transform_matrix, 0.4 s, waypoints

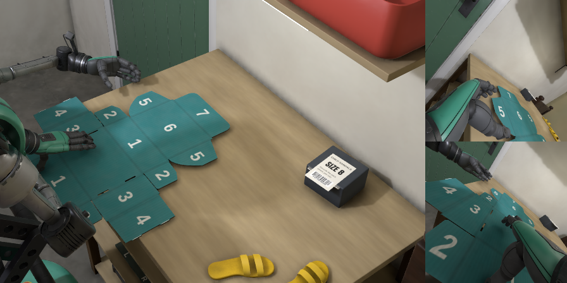R 280 66 801, 18 1 -98, 98 -1 18, 96, tips 15 -37 106, 21 130 107, 4 130 108, -13 131 105, -30 124 84. L 566 229 856, 0 -99 -10, -100 0 1, 84, tips 15 3 125, 21 -96 126, 4 -96 125, -12 -97 121, -28 -97 106. Base. Camera -81 -1133 1978, 43 59 -68, 81 -58 0
right matrix: 0.006 0.983 0.184 0.280 1.000 -0.007 0.008 0.066 0.009 0.184 -0.983 0.801; gripper: 0.096; thumb: 0.015 -0.037 0.106; index: 0.021 0.130 0.107; middle: 0.004 0.130 0.108; ring: -0.013 0.131 0.105; little: -0.030 0.124 0.084
left matrix: 0.007 -1.000 0.002 0.566 -0.103 -0.003 -0.995 0.229 0.995 0.007 -0.103 0.856; gripper: 0.084; thumb: 0.015 0.003 0.125; index: 0.021 -0.096 0.126; middle: 0.004 -0.096 0.125; ring: -0.012 -0.097 0.121; little: -0.028 -0.097 0.106
base: 0.000 0.000 0.000

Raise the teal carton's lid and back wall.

right matrix: 0.005 0.934 0.357 0.280 1.000 -0.005 -0.001 0.065 0.001 0.357 -0.934 0.795; thumb: 0.016 -0.036 0.107; index: 0.021 0.129 0.107; ring: -0.013 0.131 0.104; little: -0.031 0.125 0.083
left middle: 0.004 -0.097 0.125; little: -0.028 -0.098 0.105
